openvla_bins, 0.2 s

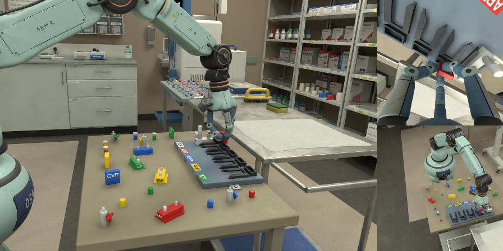R 117 32 1010, 14 96 25, -27 -21 94, 10, tips 0 -11 145, 12 7 146, -11 7 146. Base. Camera 374, 4 -96 -28

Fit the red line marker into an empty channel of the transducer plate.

129 131 126 128 131 129 0 128 128 128 128 128 128 128 128 128 128 128 128
